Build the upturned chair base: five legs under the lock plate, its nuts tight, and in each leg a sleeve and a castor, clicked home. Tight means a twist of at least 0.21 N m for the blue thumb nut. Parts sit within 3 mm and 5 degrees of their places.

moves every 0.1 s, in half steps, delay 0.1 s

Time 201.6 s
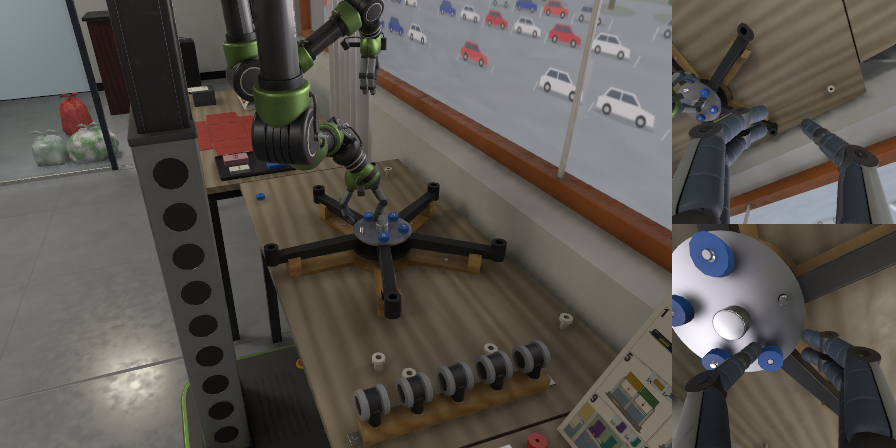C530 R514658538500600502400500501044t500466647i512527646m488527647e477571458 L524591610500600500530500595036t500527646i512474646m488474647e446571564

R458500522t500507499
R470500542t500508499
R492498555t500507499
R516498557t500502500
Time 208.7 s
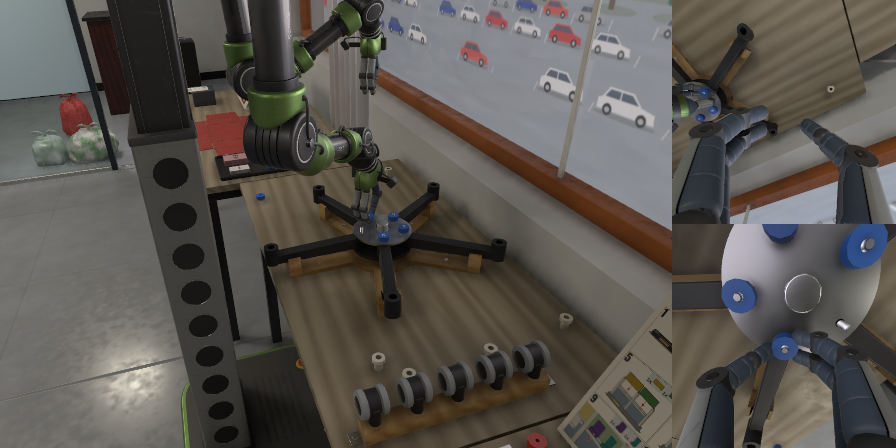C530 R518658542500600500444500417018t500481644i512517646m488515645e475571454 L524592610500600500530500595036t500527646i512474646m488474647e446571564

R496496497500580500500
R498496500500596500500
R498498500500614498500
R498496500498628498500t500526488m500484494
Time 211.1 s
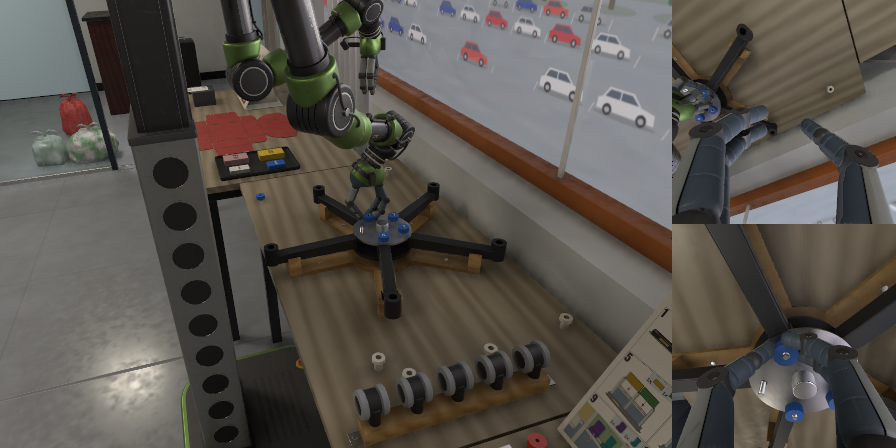C530 R518658544500600501596500526014t500482644i512506643m488520646e492567481 L524592611500600500530500595036t500527646i512474646m488474647e446571564

hold
Rt500513495i500496497m500488496
Rt500502500i500499500m500498500
Rt500499500i500501500m500501500
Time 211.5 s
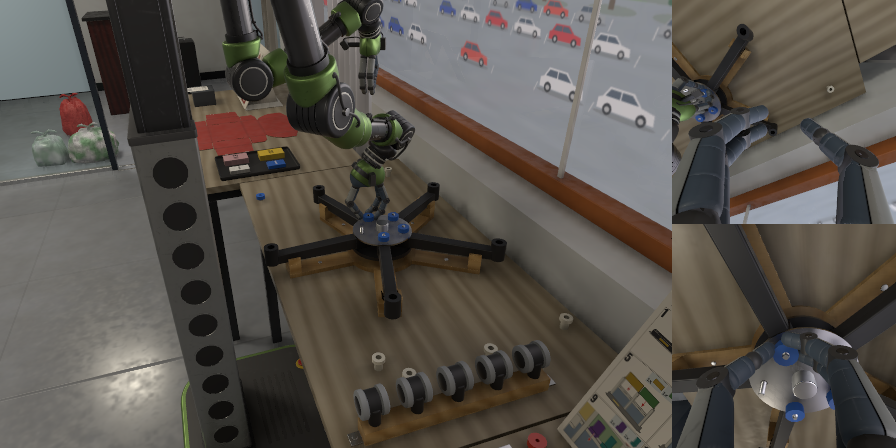C530 R518658544499600501597500526014t500482644i512506644m488520646e492567481 L524592610500600500530500595036t500527646i512474646m488474647e446571564

Rt500498500i500503500m500502500
Rt500498500i500505500m500504500
Rt500495500i500511500m500506500
Rt500493500i500520501m500504500
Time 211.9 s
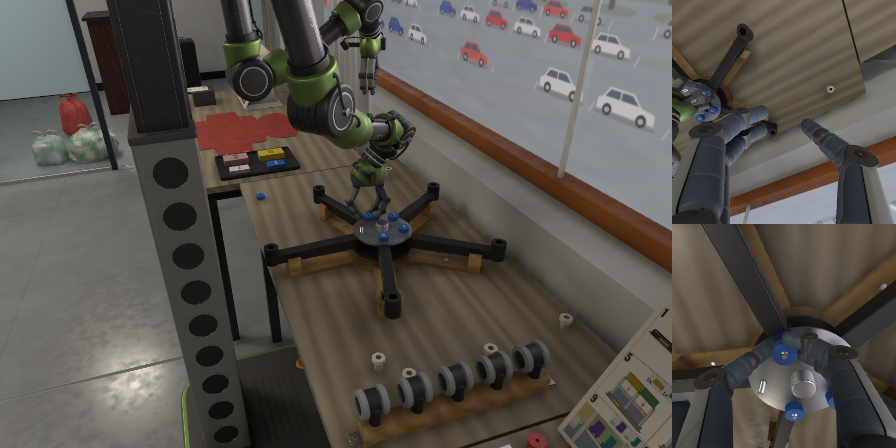C530 R518658544499600501597500525019t500478645i512507644m488522646e492567481 L524592610500600500530500595036t500527646i512474646m488474647e446571564

Rt500492500i500521501
Rt500497500i500518501
Rt500500501i500506501
R498496502500492500500i500499501
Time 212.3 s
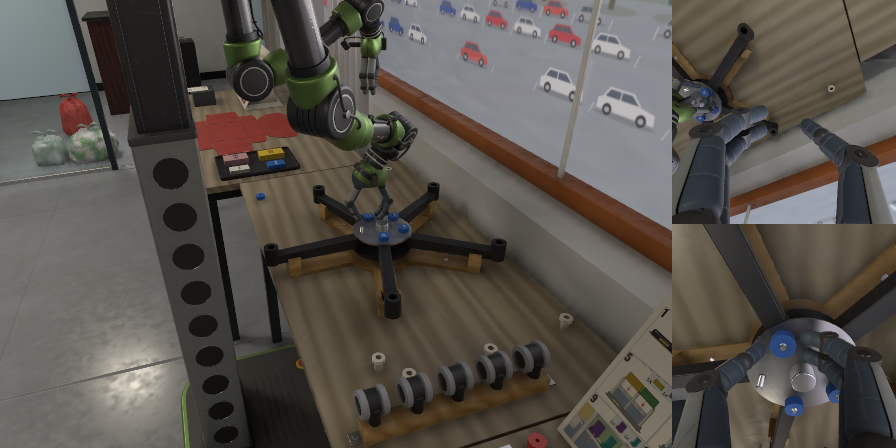C530 R519658541500600500597500524040t500471645i512529645m488526646e492567480 L524591609500600500531500595036t500527646i512474646m488474647e446571564

R498492500500472500500i500495501
R500490500500454500500t500501500
R500488498500442500500
R498490498500438500500
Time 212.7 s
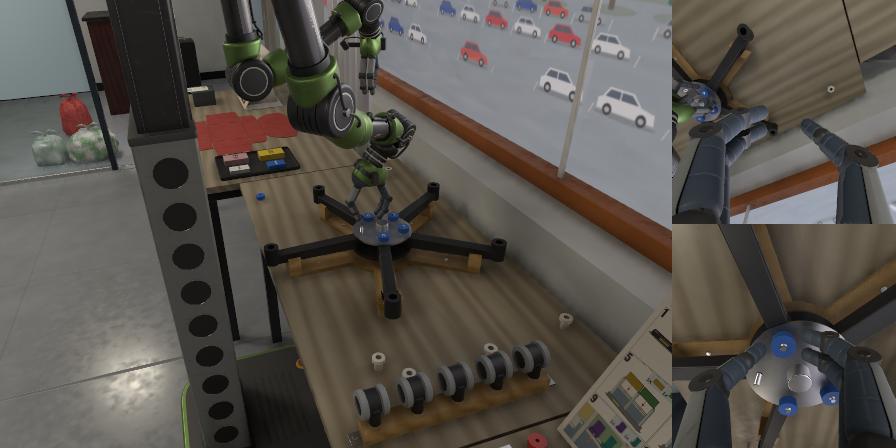C530 R519657542500600500593500537038t500472646i512527647m488526646e492567482 L524592610500600500530500595036t500527646i512474646m488474647e446571564

R498498498500436500500
R498504498500438500500
R500508500500438500500
R498510498500446500500
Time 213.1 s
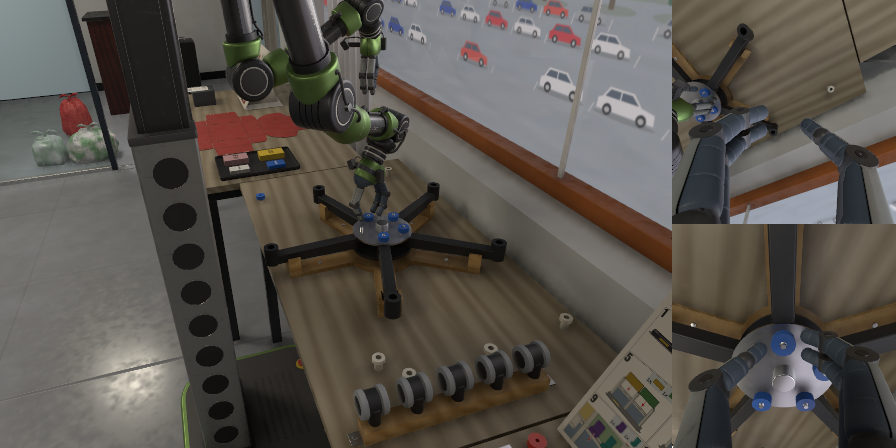C530 R519657542500600500573500569037t500472645i512526647m488526646e492566485 L524592610500600500530500595036t500527646i512474646m488474647e446571564

R498506500500464500500
hold
hold
hold
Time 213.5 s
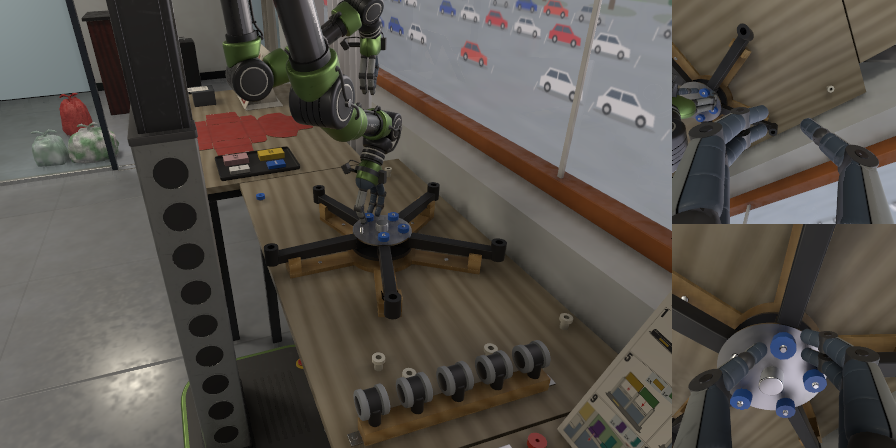C530 R519658542499600500554500584037t500472645i512526647m488526646e492565488 L524592610500600500530500595036t500527646i512474646m488474647e446571564

Rt500502500i500498500m500498500
Rt500510500i500490500m500490500
Rt500507498i500495499m500495499
Rt500501500i500499500m500499500
Rt500501500i500498500m500498500
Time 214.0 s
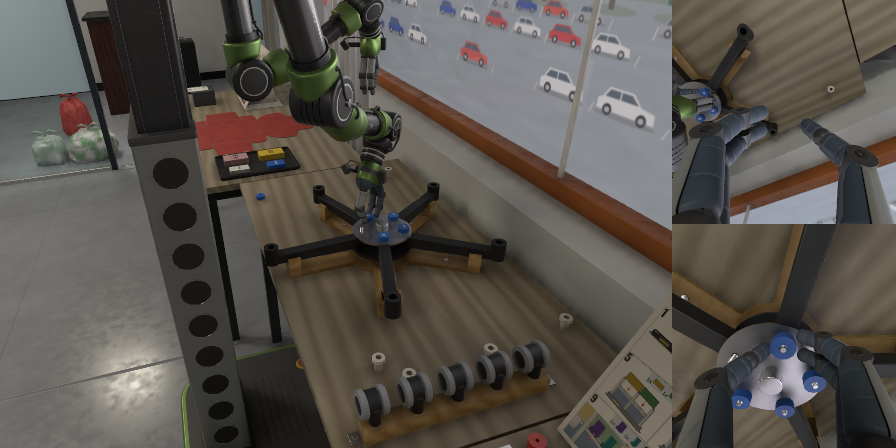C530 R519658542499600500554500584025t500478645i512520647m488520646e492565488 L524592610500600500530500595036t500527646i512474646m488474647e446571564

R500498498t500515495i500488497m500489497
Rt500529487i500477492m500478492
Rt500534480i500473487m500474488
R500498500500502498500t500531483i500474488m500480491
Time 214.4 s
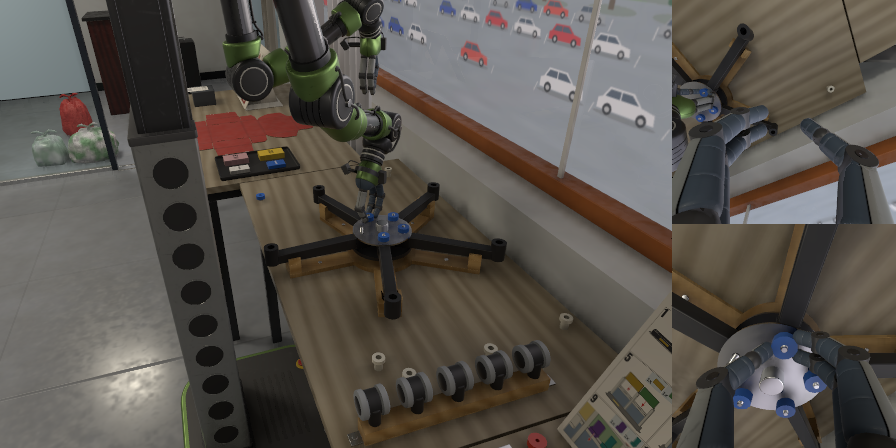C530 R519658542499600500554501584018t500481644i512518646m488515645e492565488 L524592610500600500530500595036t500527646i512474646m488474647e446571564

R500498500500520498500t500530484
R500496500500542498500t500529485i500475489
R502496500500560500500t500528486m500481492
R502496498500568500500i500476490
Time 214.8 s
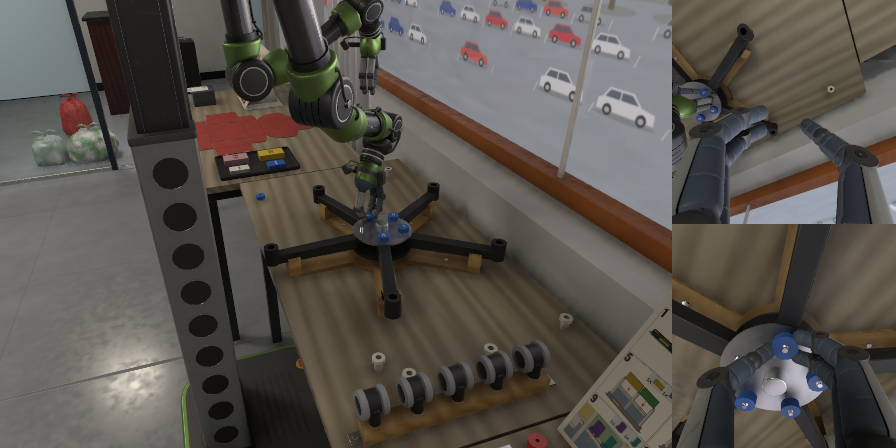C530 R518658542500600500562500579017t500482644i512518646m488515645e492565487 L524592610500600500530500595036t500527646i512474646m488474647e446571564

R500496498500554500500
hold
Rt500527487m500482493
Ri500477490
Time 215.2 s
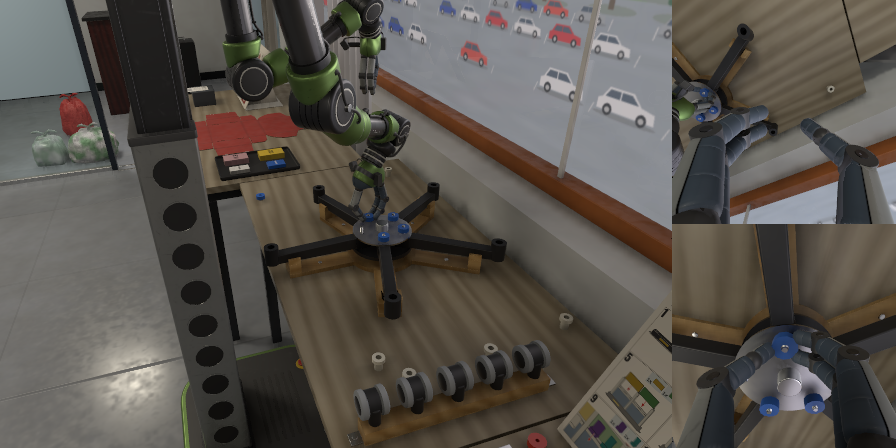C530 R518658542500600500583500556017t500482644i512518646m488515645e492566484 L524592610500600500530500595036t500527646i512474646m488474647e446571564

Rt500526487
Rm500483492
Rt500516493i500486495m500489496
Rt500503499i500497499m500498499
Rt500499500i500501500m500501500
Rt500498500i500503500m500503500
Rt500497500i500504500m500504500
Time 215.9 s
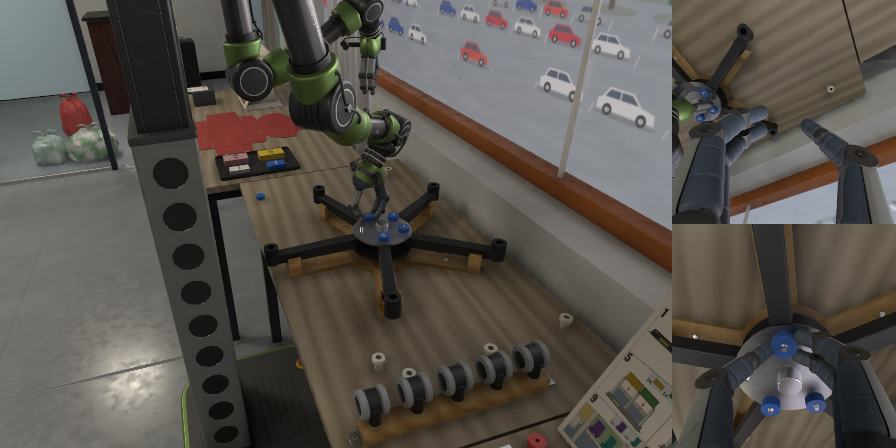C530 R519658542500600500584500555021t500479644i512519646m488516645e492566484 L524592610500600500530500595036t500527646i512474646m488474647e446571564

Rt500495500i500506500m500507500
Rt500494500m500508501
Rt500496501
Ri500502500m500504501
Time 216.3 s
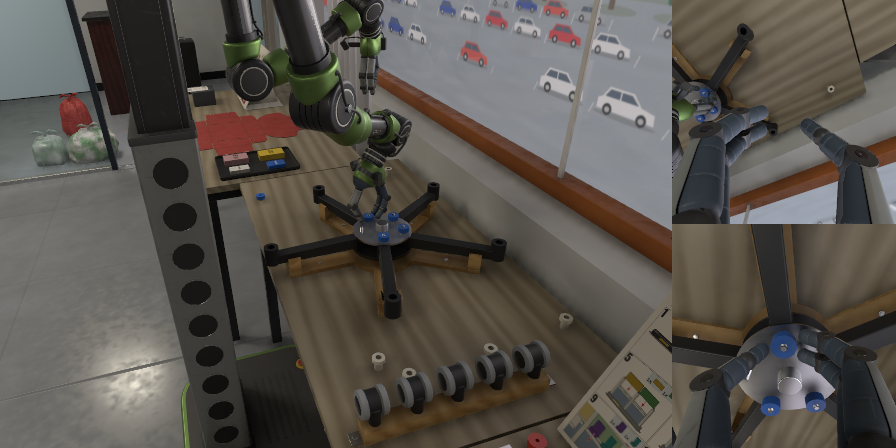C530 R519658542500600500584500555033t500474645i512525646m488523646e493566484 L524592610500600500530500595036t500527646i512474646m488474647e446571564

hold
R500498498500496500500
R500494498500484500500m500501500
R498490500500470500500
R498488500500464500500
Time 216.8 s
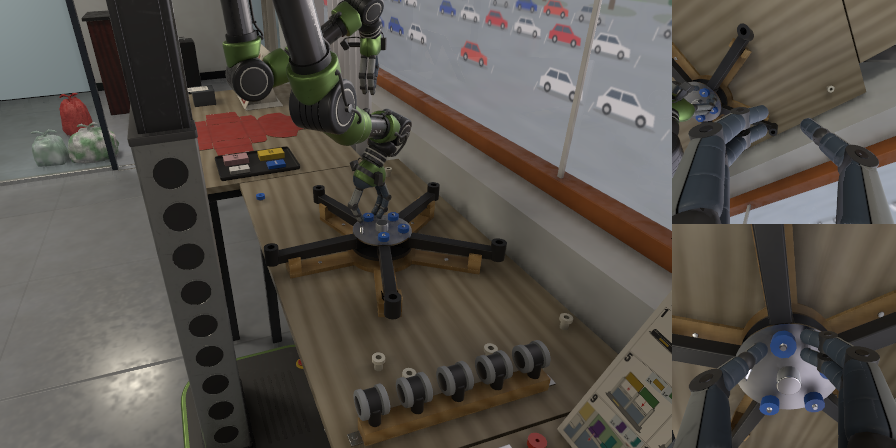C530 R519658542500600500582500557036t500473645i512526646m488525646e493566484 L524592610500600500530500595036t500527646i512474646m488474647e446571564

R498490498500462500500
R498498498500462500500
R498506498500460500500
R498510498500460500500
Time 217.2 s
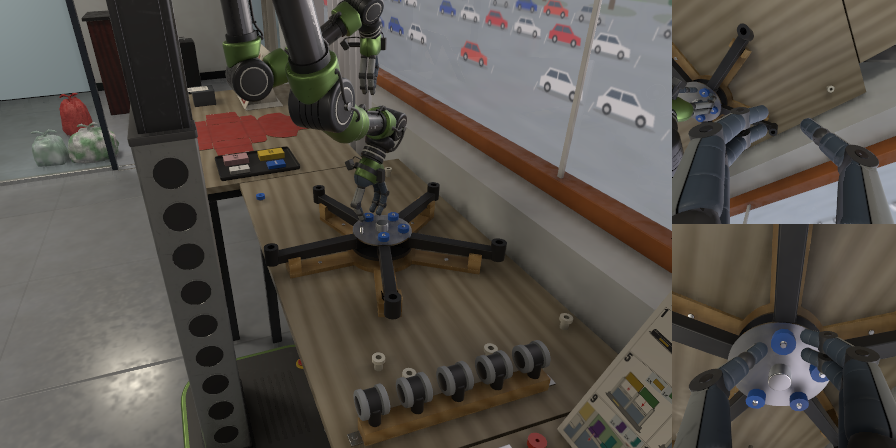C530 R519656542500600500567500574036t500473645i512526646m488526646e492566486 L524592610500600500530500595036t500527646i512474646m488474647e446571564

R498510498500466500500
R498506498500478500500
hold
hold
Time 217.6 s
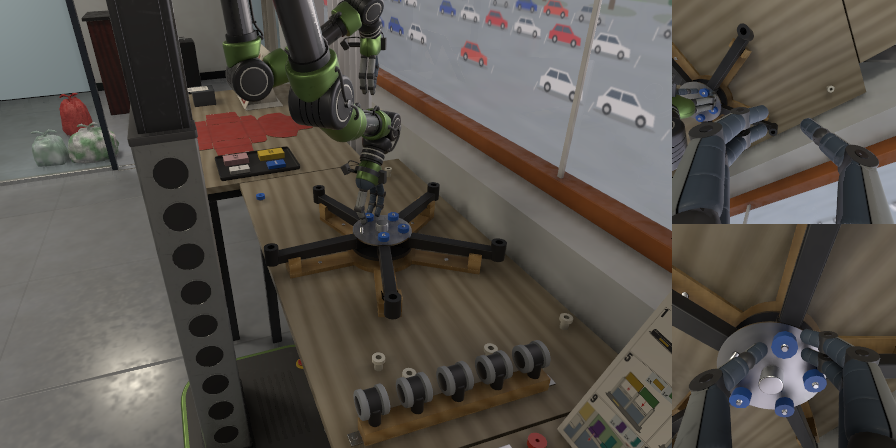C530 R519658542500600500551500586036t500473645i512526646m488526646e492565487 L524592610500600500530500595036t500527646i512474646m488474647e446571564

hold
Rt500502500i500498500m500498500
Rt500510500i500490500m500490500
Rt500507498i500495499m500495499
Rt500501500i500499500m500499500
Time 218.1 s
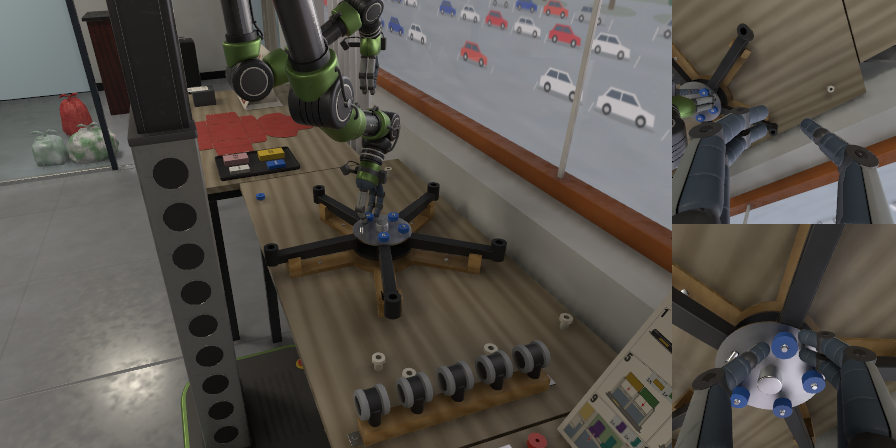C530 R519658542500600500550500587027t500478645i512522646m488521647e492565488 L524592610500600500530500595036t500527646i512474646m488474647e446571564

Rt500501500i500498500m500498500
Rt500515495i500488497m500489497
Rt500529487i500478492m500478492
Rt500535480i500473488m500474488
Rt500532482i500475488m500477489
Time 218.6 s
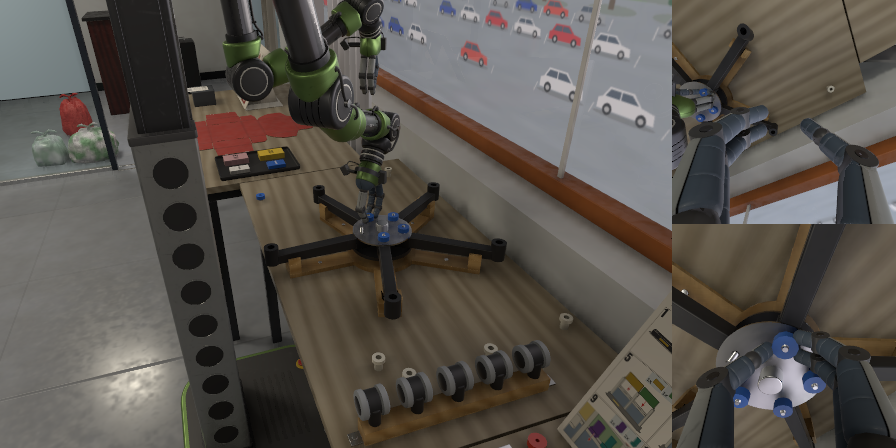C530 R519658541500600500550500587019t500481644i512518646m488517645e492565488 L524592610500600500530500595036t500527646i512474646m488474647e446571564

R500496502500514498500t500530484m500478491
R500496502500532498500t500529485i500475489m500480491
R500496502500560500500t500528485
R500496500500586500500i500477490m500480492
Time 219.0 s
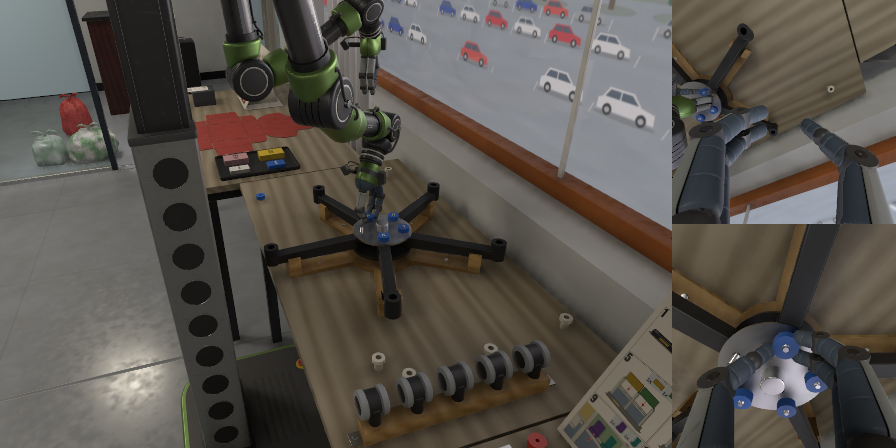C530 R519658541500600500556500583017t500482644i512518646m488515645e492565487 L524592610500600500530500595036t500527646i512474646m488474647e446571564

R500496498500594500500t500527486
R500496498500588500500i500479491m500481492
R500496498500564500500t500526487i500480492
Rt500525488i500481492m500481492
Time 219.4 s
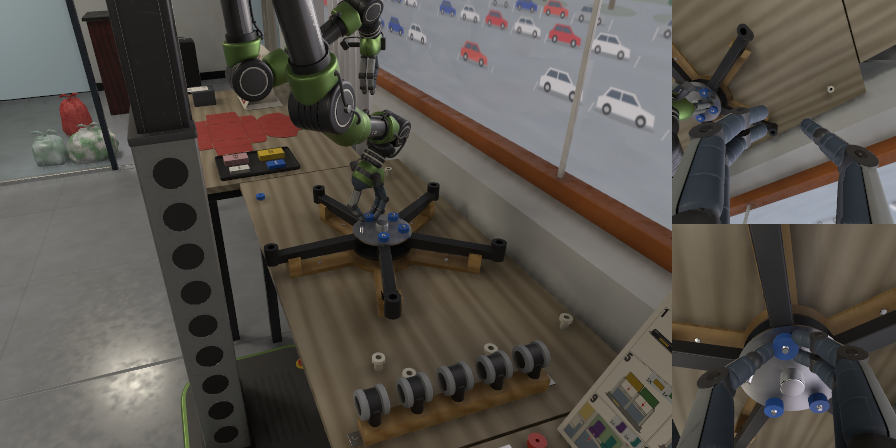C530 R518658542500600500588500547017t500483644i512516645m488516646e492566483 L524592610500600500530500595036t500527646i512474646m488474647e446571564

Ri500482492
Rt500524488m500482492
hold
Rt500524489i500483493
Rt500515494i500490496m500489496
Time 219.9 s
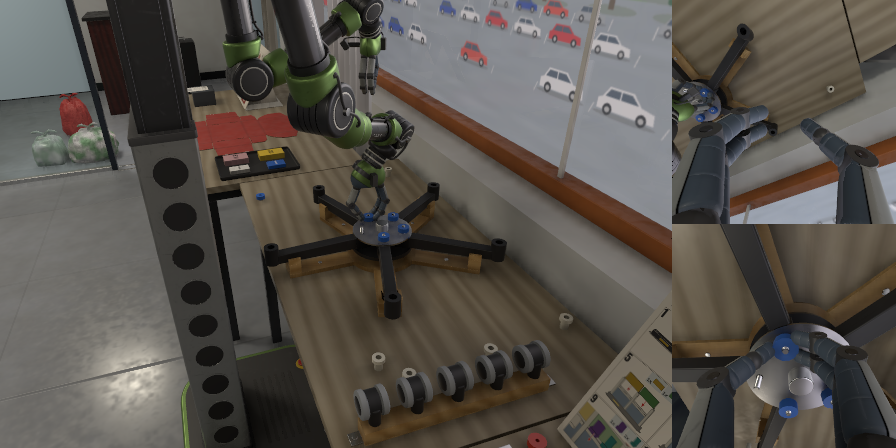C530 R518658542500600500594500534018t500482644i512516646m488517646e492567482 L524592610500600500530500595036t500527646i512474646m488474647e446571564

Rt500503499i500498499m500498499
Rt500499500i500501500m500501500
Rt500498500i500502500m500502500
Rt500497500i500504500m500503500
R501500494t500495500i500507500m500506500
Rt500493500i500508500m500506500
Rt500495501i500507501
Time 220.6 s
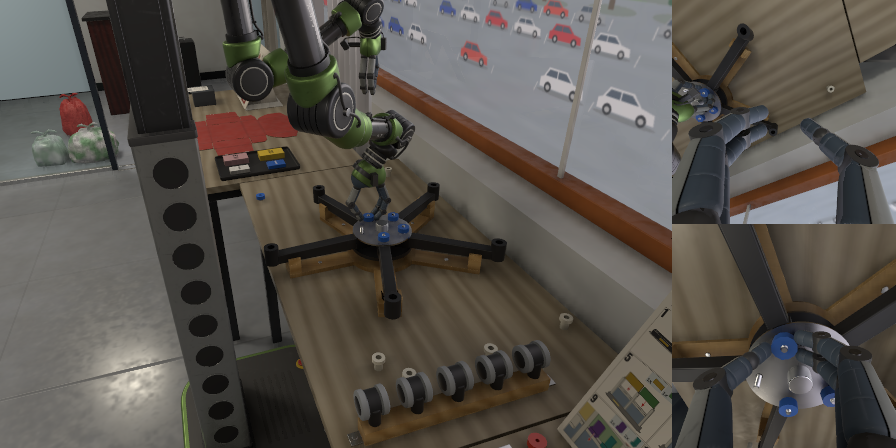C530 R518658542500600500594500533026t500478644i512520646m488521646e492567481 L524592610500600500530500595036t500527646i512474646m488474647e446571564

Ri500504501m500503501
hold
R498496500500494500500
R498492500500474500500
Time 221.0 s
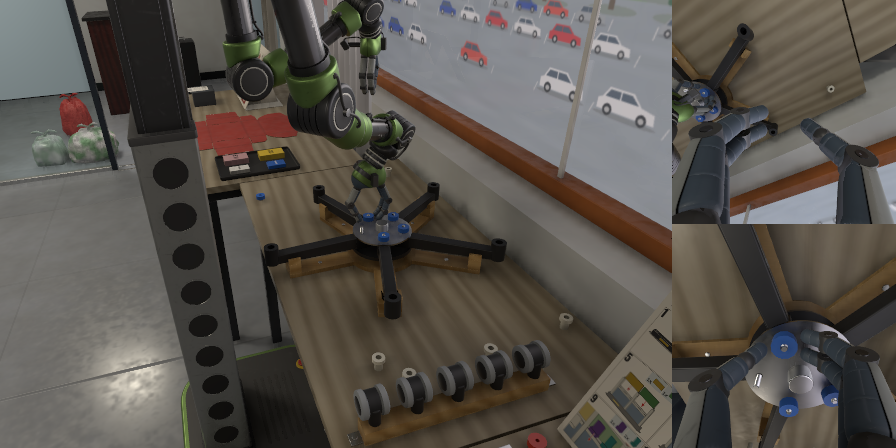C530 R519658541500600500594500533037t500473645i512527647m488526647e492567481 L524592610500600500530500595036t500527646i512474646m488474647e446571564

R500488500500456500500
R500488498500446500500
R500490498500442500500
R500498498500440500500
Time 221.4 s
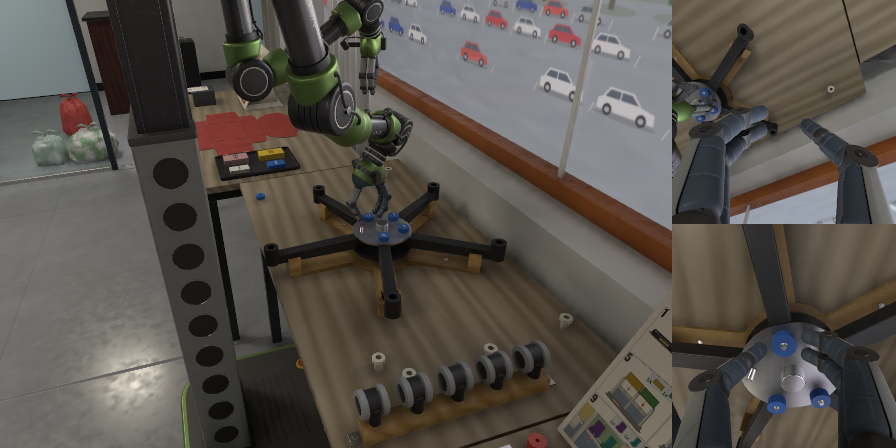C530 R519657542500600500586500552037t500473645i512527647m488526647e492566483 L524592610500600500530500595036t500527646i512474646m488474647e446571564

R500504500500440500500
R500510500500440500500
R498510500500448500500
R498506498500468500500
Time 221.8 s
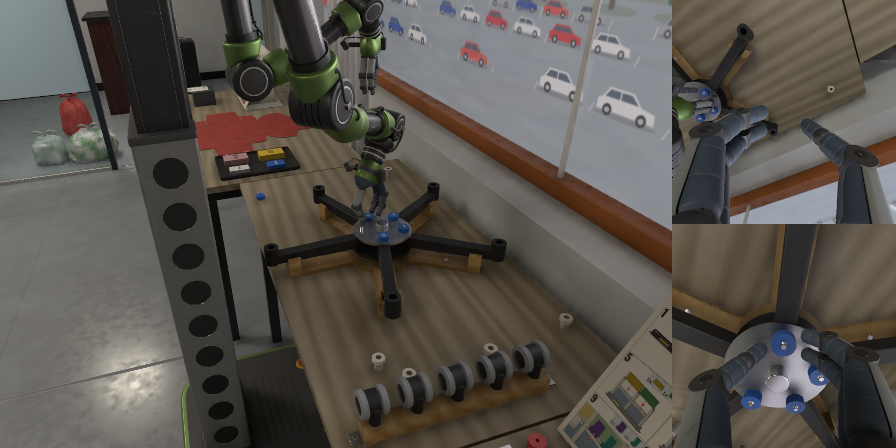C530 R519657542500600500562500579037t500473645i512527647m488526647e492565486 L524592610500600500530500595036t500527646i512474646m488474647e446571564

hold
hold
hold
Rt500502500i500497500m500497500
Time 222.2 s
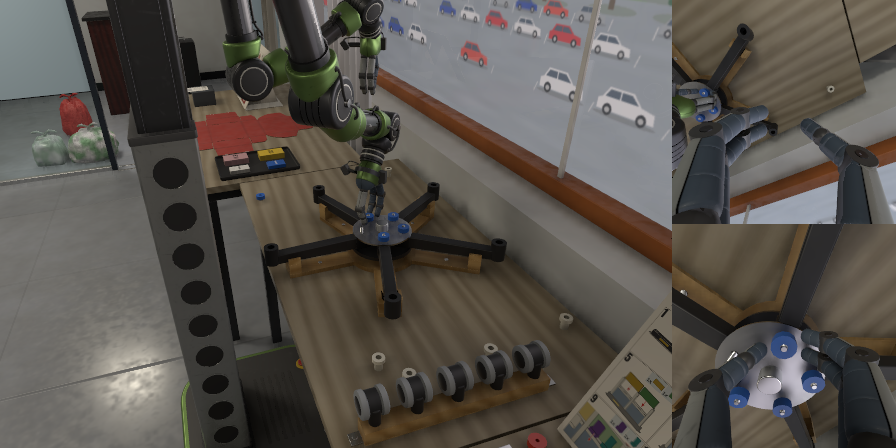C530 R519658542500600500550500587037t500473645i512527647m488526647e492565488 L524592610500600500530500595036t500527646i512474646m488474647e446571564

Rt500510500i500489500m500494500
Ri500494500
Rt500505500i500494500m500494500
Ri500499500m500497500
Rt500510496i500491497m500493497
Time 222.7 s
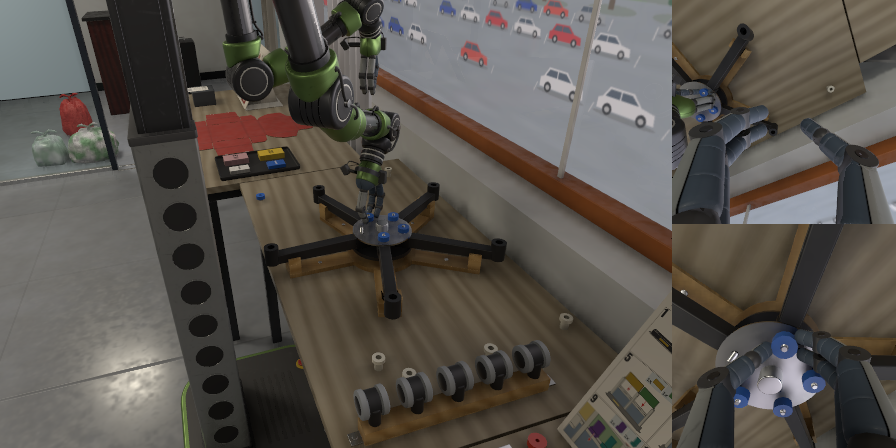C530 R519658542500600500550500586024t500480646i512520647m488520647e492565488 L524592610500600500530500595036t500527646i512474646m488474647e446571564

Rt500521491i500483494m500485494
Rt500527487i500478491m500481492
Rt500524488m500485494
R498498500500518498500i500478491
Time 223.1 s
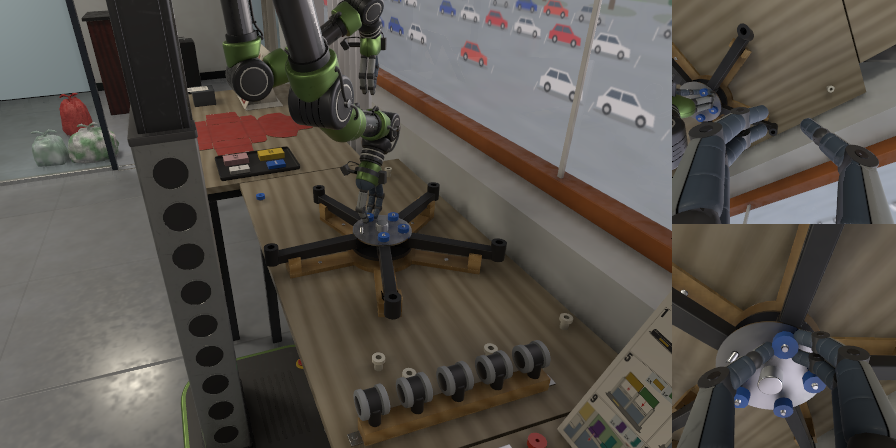C530 R519658541500600500550500586018t500482644i512519647m488515645e492565487 L524592610500600500530500595036t500527646i512474646m488474647e446571564

R498496500500542498500t500522490m500487495
R498496500500560500500i500479492
R498496500500568500500i500480492
R498496500500554500500
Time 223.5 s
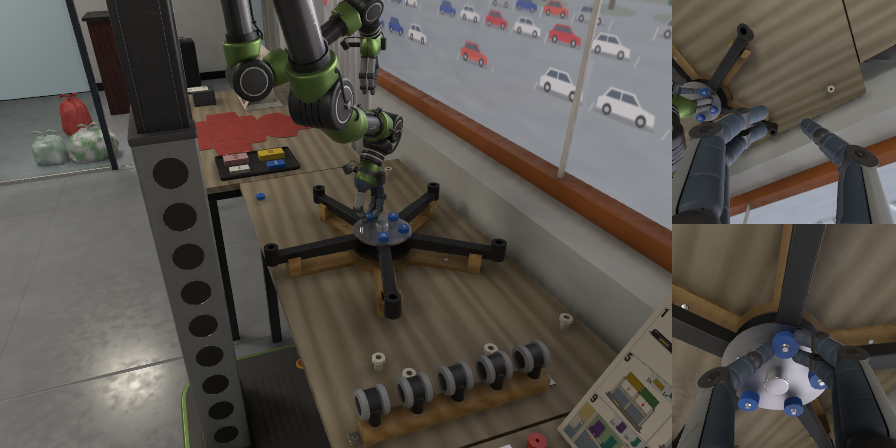C530 R519658541501600500565500576017t500482644i512518646m488515645e492565486 L524592610500600500530500595036t500527646i512474646m488474647e446571564

Rt500521491m500489496
Rt500520491i500481493m500491496
Ri500482493m500492497
Rt500519492m500493497
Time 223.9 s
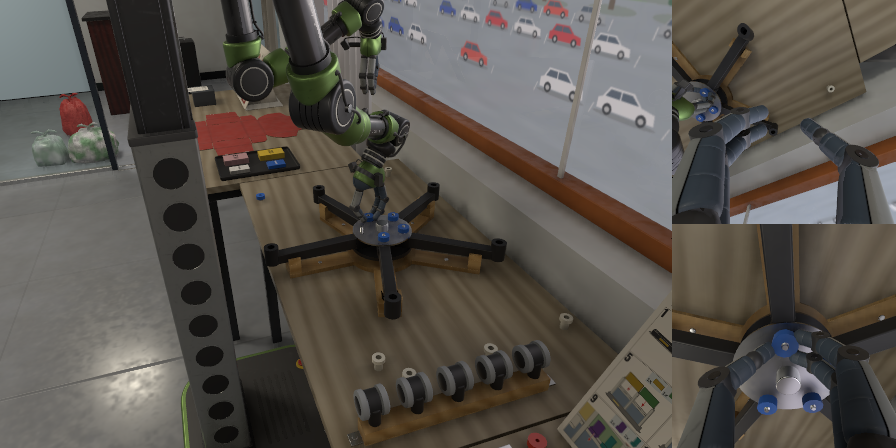C530 R519658541501600499580500559016t500483644i512519647m488512644e492566484 L524592610500600500530500595036t500527646i512474646m488474647e446571564

hold
R497498504502510500500
R497498504502530500500
R497496504500548500500
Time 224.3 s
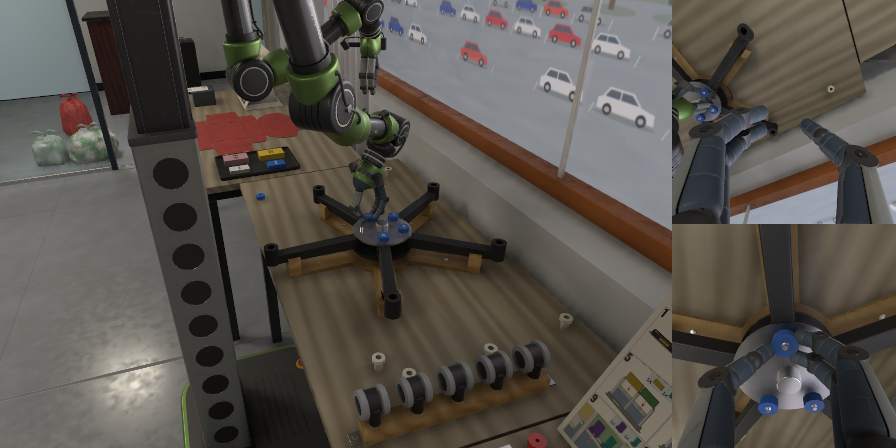C530 R519658541501600500582500557016t500483644i512519647m488513645e492566484 L524592610500600500530500595036t500527646i512474646m488474647e446571564

R497496504500560500500
R497496504500556500500
R497496504502540500500
hold
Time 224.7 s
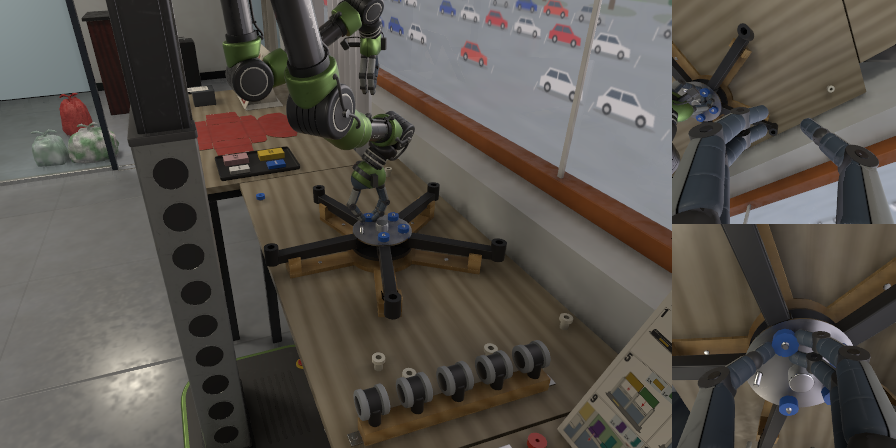C530 R518658541501600499595500531016t500483644i512520647m488512644e492567481 L524592610500600500530500595036t500527646i512474646m488474647e446571564

hold
Rt500520491i500479491m500492497
R502498502
R502498502500502500500
Rt500521490i500478491m500490496
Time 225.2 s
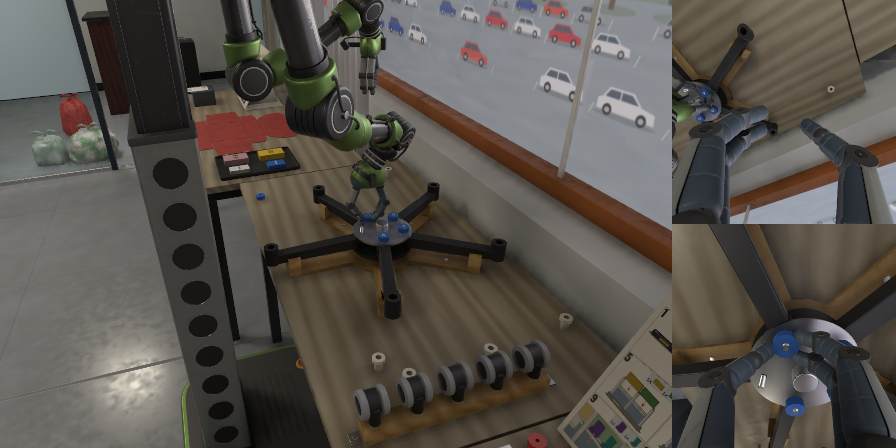C530 R518658541500600500597500526017t500482644i512519646m488513645e491567480 L524592610500600500530500595036t500527646i512474646m488474647e446571564

hold
Rt500518492i500481493m500491497
Rt500508498i500492498m500496499
Rt500499500i500501500m500501500
Rt500498500i500502500m500502500
Rt500497500i500503500m500503500
Rt500497500i500504500m500505500
Rt500494500i500506500m500510501
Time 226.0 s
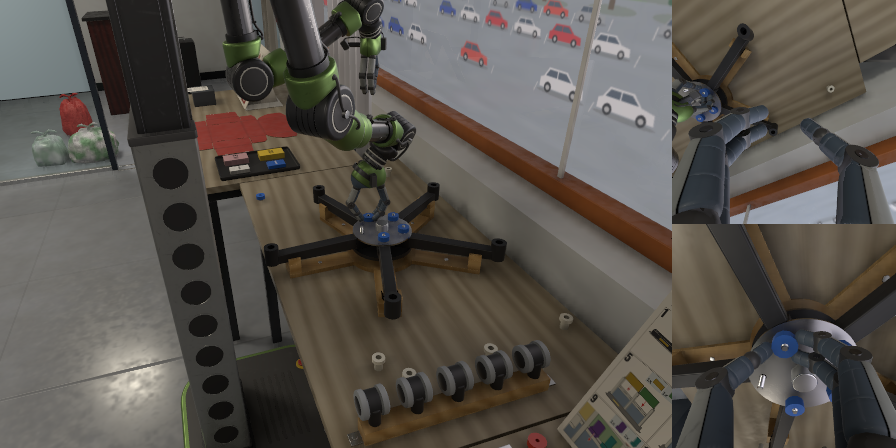C530 R518658541500600500597500525022t500479645i512521647m488515645e491567480 L524592610500600500530500595036t500527646i512474646m488474647e446571564

Rt500494500i500504500m500511501
Rm500507502
Rt500498500
R498498498500498500500
